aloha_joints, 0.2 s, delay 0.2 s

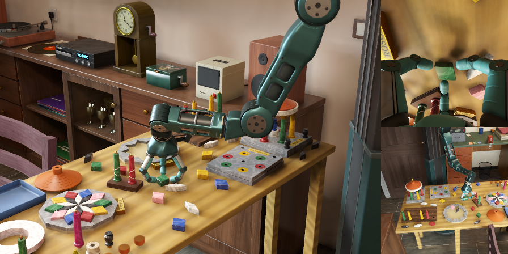R joints 6 17 78 -39 -86 -102, 482 -110 849, 0 0 -100, -11 99 0, 48, tips 0 -32 136, 28 16 137, -28 16 137. Torso joints 774. Base. Camera 326 1380 1615, 4 -93 -37, -100 -5 0
[0.099, 0.294, 1.363, -0.687, -1.502, -1.786, 0.32, 0.000, -0.032, 0.136, 0.028, 0.016, 0.137, -0.028, 0.016, 0.137, 0.774, 0.000, 0.000, 0.000]

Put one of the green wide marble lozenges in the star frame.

[0.098, 0.293, 1.362, -0.687, -1.501, -1.785, 0.26, 0.000, -0.028, 0.136, 0.024, 0.013, 0.137, -0.024, 0.014, 0.137, 0.774, 0.000, 0.000, 0.000]
